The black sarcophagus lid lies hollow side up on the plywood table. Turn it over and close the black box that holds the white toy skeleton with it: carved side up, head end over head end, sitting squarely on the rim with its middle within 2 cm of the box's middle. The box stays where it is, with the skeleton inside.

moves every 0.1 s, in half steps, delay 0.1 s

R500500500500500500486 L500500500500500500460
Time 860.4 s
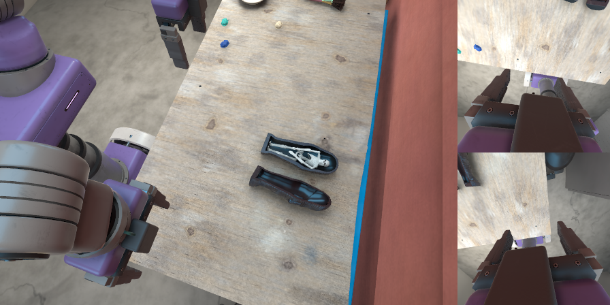C566 R460598260500600500470500404094e389513261 L471595355500600500471500404094e410504385

R503502505502502499500 L508506488497500497460
R509504513504504495500 L522516467490502491460
R514506523507506491500 L538528444482504483500
R519506530510508488500 L549538429477504477460
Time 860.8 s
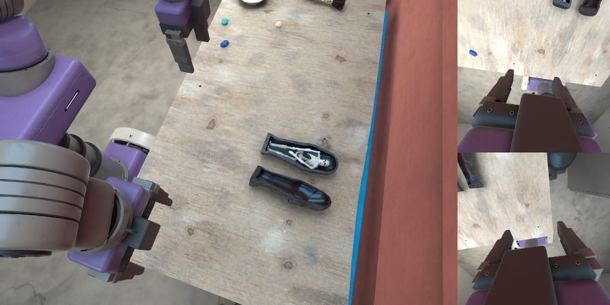C566 R461599263504600503468504405083e389513261 L475599348507599493469495405066e413505384

R518506532511508489500 L553542421475504477464
R521508531511508489500 L554542419473504476500
R520508533510510488500 L555542422474502474500
R520508533510510486500 L555542422474502474500
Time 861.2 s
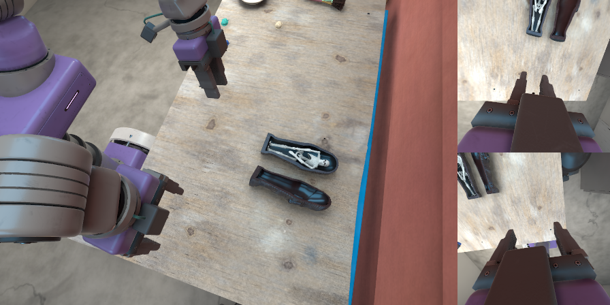C566 R466600270513599510462514409080e389513261 L487608331524594474465484408030e421511380

R520506533512508487500 L553542421474504474500
R521508531511508489500 L553542421474504474500
R520508533510510488500 L553544423474504474500
R520508533510510486500 L554546426473504476500
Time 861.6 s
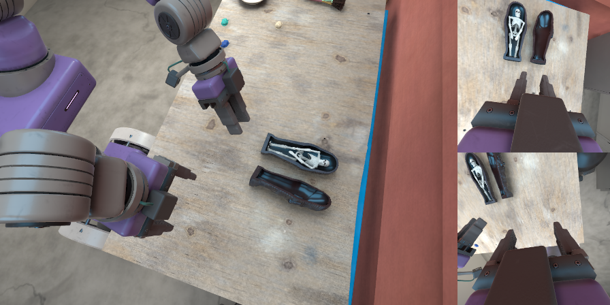C566 R470602277523596517458526413080e389513261 L499618313539581456458474413030e431522375

R521506531510508486500 L550546431475504477500
R519506528509508490500 L544546438479504480500
R516506523508506492500 L537544448485502486500
R511504520507504491500 L529540462492500492500
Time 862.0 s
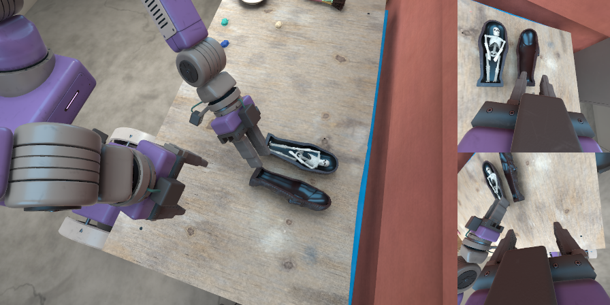C566 R474603283532592522455535418080e390513262 L509628300548567444452467419030e440538372

R507502510504504495500 L517526478
R503500505502502499500 L505510491
hold
hold
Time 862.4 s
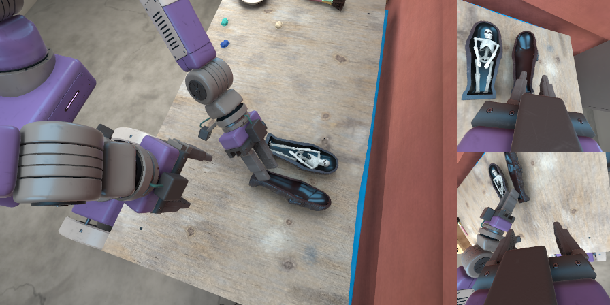C566 R475604285535591523455538419080e390513261 L511631297550566443451467419030e442543370

L502502501
L508510494
L513520485
L517526478
R501500498 L520530474
